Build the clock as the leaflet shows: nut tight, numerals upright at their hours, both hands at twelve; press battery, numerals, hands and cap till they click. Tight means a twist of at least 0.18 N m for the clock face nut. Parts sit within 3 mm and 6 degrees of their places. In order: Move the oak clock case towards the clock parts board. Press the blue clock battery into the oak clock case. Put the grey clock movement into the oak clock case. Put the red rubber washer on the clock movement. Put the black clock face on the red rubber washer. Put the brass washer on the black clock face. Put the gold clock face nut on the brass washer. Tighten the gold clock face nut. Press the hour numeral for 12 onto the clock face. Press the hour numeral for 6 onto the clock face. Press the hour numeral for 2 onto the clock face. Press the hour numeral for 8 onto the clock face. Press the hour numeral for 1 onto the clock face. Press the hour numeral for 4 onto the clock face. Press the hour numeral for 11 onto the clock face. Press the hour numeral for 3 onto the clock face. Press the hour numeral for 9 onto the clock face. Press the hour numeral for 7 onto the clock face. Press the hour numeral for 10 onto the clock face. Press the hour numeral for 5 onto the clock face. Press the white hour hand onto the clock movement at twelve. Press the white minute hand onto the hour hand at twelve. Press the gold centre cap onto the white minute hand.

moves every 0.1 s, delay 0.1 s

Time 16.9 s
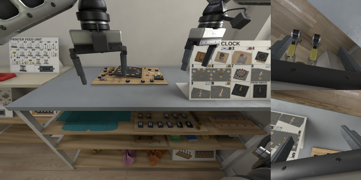C532 R558530338500600500409500458110e601490281 L476532314500600500591500542110e427508272 E476532

hold
R500499500 L500499500
R500495500e500495500 L500495500e500495500
R500489500e500489500 L500489500e500489500
R500484500e500484500 L500484500e500484500
R500481500e500481500 L500481500e500481500
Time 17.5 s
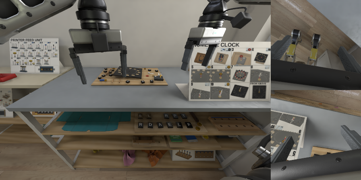C532 R558530338500600500409500458110e600489281 L476532314500600500591500542110e427507272 E476532

R500477500e499478500 L500477500e501478500
R500474500e498477500 L500474500e502476500
R500477500e499478500 L500477500e501478500
R500478500e500479500 L500479500e500479500
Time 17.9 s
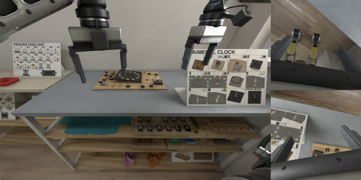C532 R558528338500600500409500458110e600490281 L476530315500600500591500542110e427508272 E476532

R500479500e500479500 L500479500e500479500
R500479500e500479500 L500478500e500479500
R500481500e501480500 L500480500e500480500
R500480500e500480500 L500481500e500480500
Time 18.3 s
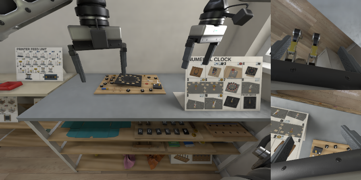C532 R558528338500600500409500458110e600488281 L476530314500600500591500542110e428506272 E476532

R500481500e500480500 L500481500e499480500
R500480500e500479500 L500480500e500479500
R500479500e500479500 L500479500e500479500
R500478500e500479500 L500479500e500479500
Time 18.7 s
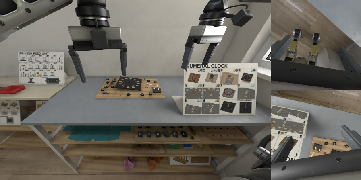C532 R558529338500600500409500458110e600490281 L476530314500600500591500542110e427508272 E476532

R500479500e500479500 L500479500e500479500
R500480500e500480500 L500480500e500480500
R500481500e500481500 L500481500e500481500
R500481500e500481500 L500481500e500481500
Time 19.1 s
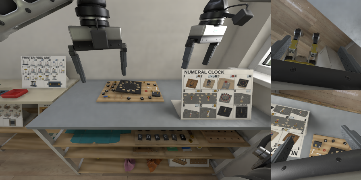C532 R558528338500600500409500458110e600489281 L476530314500600500591500542110e427506272 E476532

R500481500e500481500 L500481500e500481500
R500481500e500481500 L500481500e500481500
R500481500e500481500 L500481500e500481500
R500482500e501481500 L500482500e499482500
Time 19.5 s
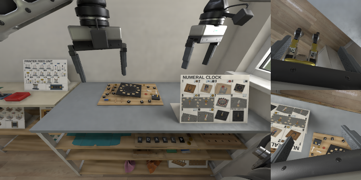C532 R558528338500600500409500458110e600489281 L476530314500600500591500542110e427506272 E476532

R500486500e502482500 L500486500e498483501
R500492500e502488500 L500491500e498488501
R500497500
hold
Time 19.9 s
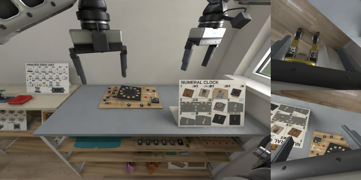C532 R558530338500600500409500458110e601490281 L476532314500600500591500542110e427508272 E476532

hold
hold
R500499500
hold
B500500503
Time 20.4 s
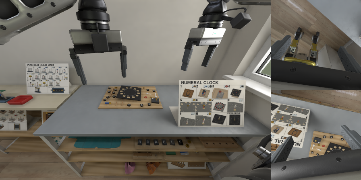C532 R558530338500600500409500458110e601490281 L476532314500600500591500542110e427508272 E476532

B500500510
B500500518
B500500525
B500500532
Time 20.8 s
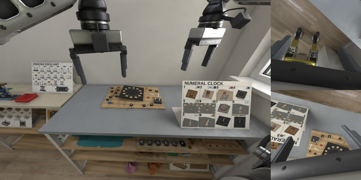C532 R558530338500600500409500458110e601490280 L476532314500600500591500542110e427508273 E476532

B500500539
R499500500 L499500500 B500500546
B500500552
B500500557
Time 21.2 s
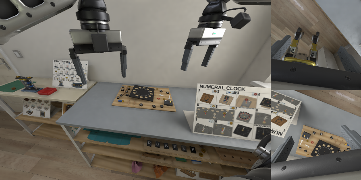C532 R558530338500600500409500458110e602490279 L475532314500600500591500542110e428508273 E476532

R499499500 B500500562
B500500567
B500500572
L499500499 B500500575
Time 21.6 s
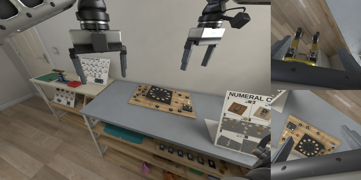C532 R558530338500600500409500458110e602490279 L475532314500600500591500542110e428508274 E476532

R500500500 B500500578
B500500580
L500499500 B500500581
B500500582
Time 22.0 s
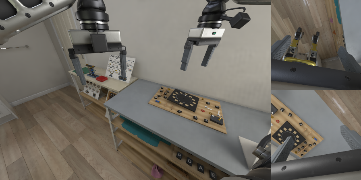C532 R558530338500600500409500458110e600490281 L475532314500600500591500542110e426509272 E476532

R500500500 B500500582
L500500500 B500500582
B500500580
B500500578
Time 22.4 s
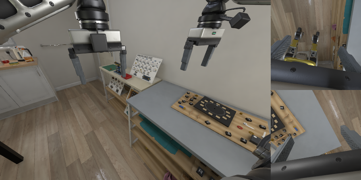C532 R558530338500600500409500458110e602490278 L475532314500600500591500542110e428508274 E476532

B500500576
B500500572
B500500568
B500500563
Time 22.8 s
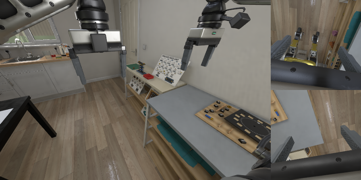C532 R558530338500600500409500458110e602490279 L475532314500600500591500542110e428508274 E476532

B500500559
B500500553
B500500547
R501500500 L501500500 B500500540
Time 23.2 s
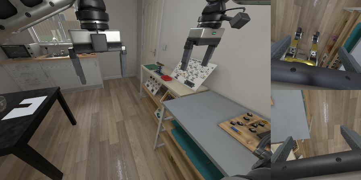C532 R558530338500600500409500458110e601490280 L475532314500600500591500542110e427508273 E476532

B500500533
B500500526
R501500499 B500500519
B500500511
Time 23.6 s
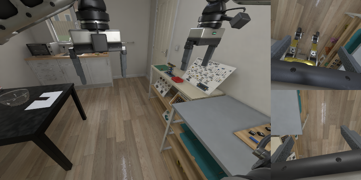C532 R558530338500600500409500458110e601490281 L475532314500600500591500542110e427508272 E476532

L501500500 B498500504
R501500500 B489500500
B477500499
B469500500
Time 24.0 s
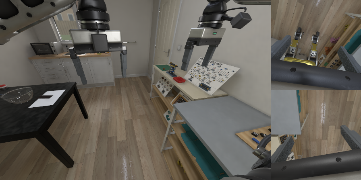C533 R559530338500600500409500458110e600490282 L476532314500600500591500542110e427508272 E476532

B473500500
B486500500
hold
B501500500
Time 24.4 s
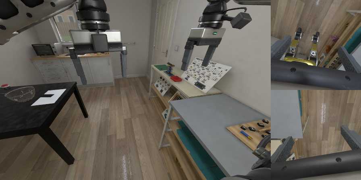C532 R558530338500600500409500458110e600490282 L476532314500600500591500542110e426509273 E476532

B500500500
B497500500
B496500500
B495500500
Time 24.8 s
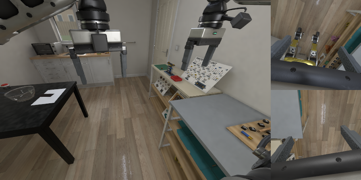C532 R558530338500600500409500458110e600490281 L476532314500600500591500542110e427508272 E476532

B494500500
B493500500
B492500500
B492500500
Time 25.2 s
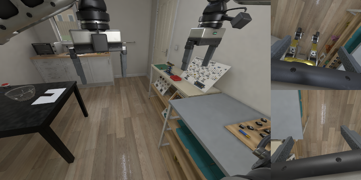C532 R558530338500600500409500458110e600490282 L476532314500600500591500542110e427508272 E476532

B492500500
B491500500
B490500500
B490500500
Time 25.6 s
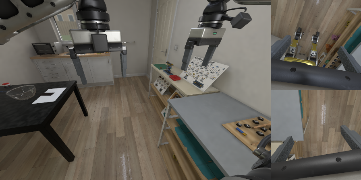C532 R558530338500600500409500458110e600490282 L476532314500600500591500542110e427508272 E476532

B490500500
B490500500
B490500500
B489500500
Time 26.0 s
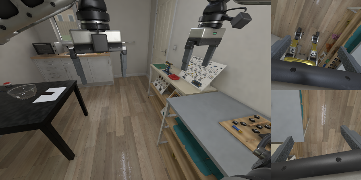C532 R558530338500600500409500458110e600490282 L476532314500600500591500542110e427508272 E476532

B489500500
B490500500
B490500500
B490500500
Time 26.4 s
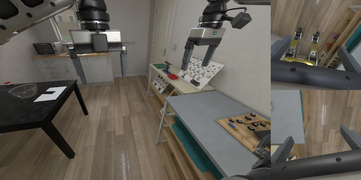C532 R558530338500600500409500458110e600490281 L476532314500600500591500542110e427508272 E476532

B490500500
B491500499
B491500499
B492500500
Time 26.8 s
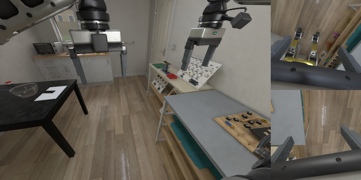C532 R558530338500600500409500458110e600490282 L476532314500600500591500542110e426508272 E476532

B492500501
B493500500
B494500500
B494500500
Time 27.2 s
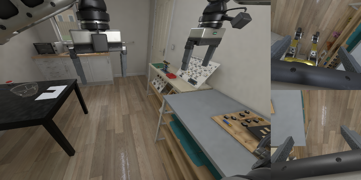C532 R558530338500600500409500458110e600490282 L476532314500600500591500542110e427508272 E476532

B495500500
B496500500
B497500500
hold
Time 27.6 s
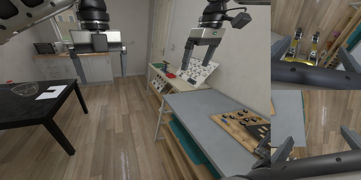C532 R558530338500600500409500458110e600490281 L476532314500600500591500542110e427508272 E476532

hold
hold
hold
hold
hold
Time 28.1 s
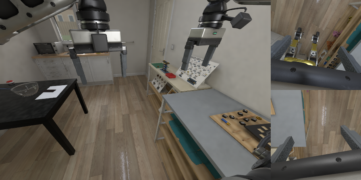C532 R558530338500600500409500458110e601490281 L476532314500600500591500542110e427508272 E476532

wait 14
R500500500500493500500
R500500500500484500500
R500500500500474500500
R500500500500465500500
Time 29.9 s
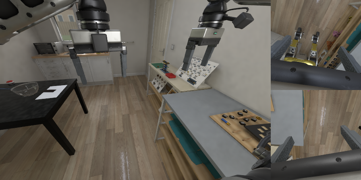C532 R559530338500600500414500448110e601491282 L476532314500600500591500542110e427508272 E476532

R500500500500457500500
R500500500500452500500
R500500500500451500500
R500501500500451500500e501502501
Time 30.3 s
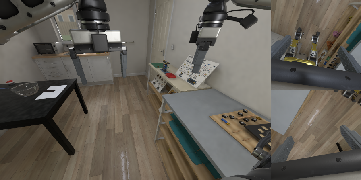C532 R558530338500600500461500408110e603495285 L476532314500600500591500542110e427508272 E476532

R500501500500450500500
R500499500500450500500e499498499
R500500500500450500500
R500500500500451500500e500499499
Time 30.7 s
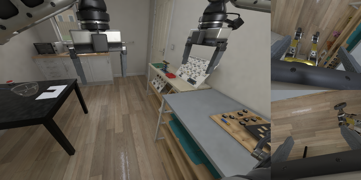C532 R559530338500600500535500406110e603496285 L476532314500600500591500542110e427508272 E476532

R500501500500456500500
R500499500501462500500e500501500
R500500500500471500500
R500500500500481500500e499498499
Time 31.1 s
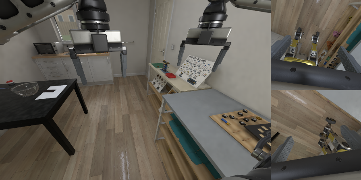C532 R558530338500600500586500449110e603497285 L476532314500600500591500542110e427508272 E476532

R500500500500491500500
hold
hold
hold
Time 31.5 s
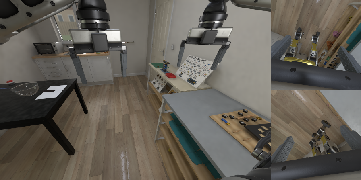C532 R558530338500600500594500465110e603496285 L476532314500600500591500542110e427508272 E476532

B500500499
B500500494
B500500487
B500500480
B500500474
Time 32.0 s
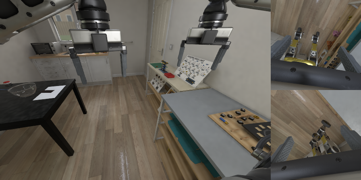C532 R558530338500600500593500464110e603496285 L476532314500600500591500542110e427508272 E476532

R501500500 B500500468
L501500500 B500500462
B500500456
B500500450
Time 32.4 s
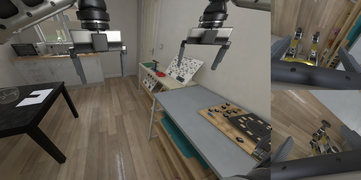C532 R559530338500600500593500464110e603496285 L476532314500600500591500542110e427508272 E476532

B500500445
R501500499 B500500440
B500500436
B500500432
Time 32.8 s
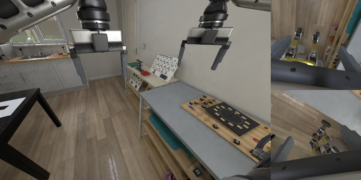C532 R559530338500600500593500464110e603496285 L476532314500600500591500542110e427508272 E476532

B500500428
B500500425
L501500500 B500500422
B500500420
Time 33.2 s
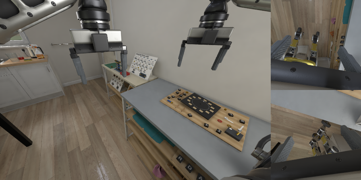C532 R559530338500600500593500464110e605497282 L476532314500600500591500542110e429508274 E476532

B500500419
B500500418
B500500417
B500500416
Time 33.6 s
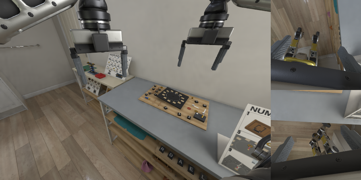C532 R559530338500600500593500464110e603497285 L476532314500600500591500542110e427508272 E476532

B500500417
B500500418
B500500420
B500500422
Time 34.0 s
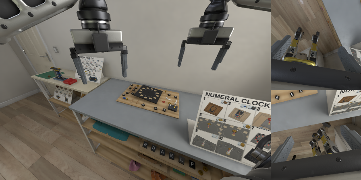C532 R559530338500600500593500464110e603497285 L476532314500600500591500542110e427508272 E476532

B500500424
B500500427
B500500431
B500500436
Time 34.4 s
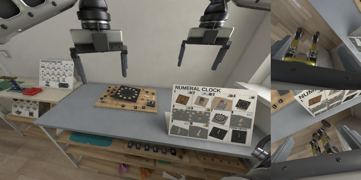C532 R559530338500600500593500464110e603497285 L476532314500600500591500542110e427508272 E476532

B500500440
B500500444
L499500500 B500500449
B500500455
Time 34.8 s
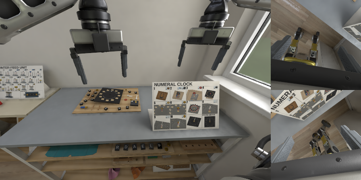C532 R559530338500600500593500464110e603497285 L476532314500600500591500542110e427508272 E476532

R499500500 B500500461
B500500467
B500500473
B500500479
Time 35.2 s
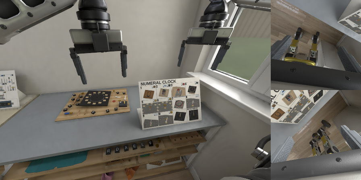C532 R559530338500600500593500464110e603496285 L476532314500600500591500542110e427508272 E476532

R499500501 B500500486
L499500500 B500500493
B504500498
B517500500
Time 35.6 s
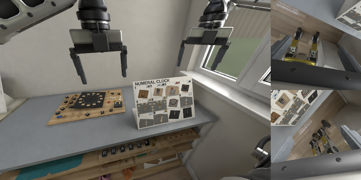C532 R559530338500600500593500464110e603496285 L476532314500600500591500542110e427508272 E476532

B532500501
B541500501
B541500500
B531500500
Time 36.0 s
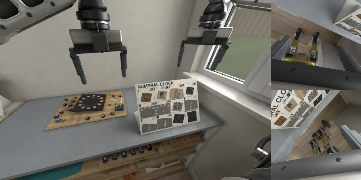C532 R559530338500600500593500464110e603496285 L476532314500600500591500542110e427508272 E476532

B514500500
R501499497 B502500505
B497500516
B498500529
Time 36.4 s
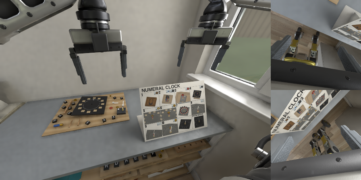C533 R559530338500600500593500464110e603496285 L476532314500600500591500542110e427508271 E476532

R498501502 L498501501 B500500540
R498500501 B501500550
L499500500 B500500559
R499499500 L499499499 B500500567
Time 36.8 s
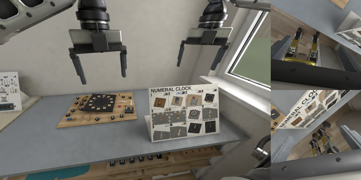C532 R558530338500600500593500464110e601496287 L476532314500600500591500542110e426508270 E476532

R499500500 B500500572
L499500500 B500500575
B500500575
B500500574
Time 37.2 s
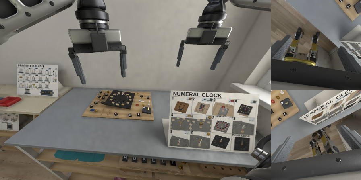C532 R558530338500600500593500464110e601496288 L475532314500600500591500542110e425508269 E476532

B500500571
B500500566
B500500559
L501500500 B500500550
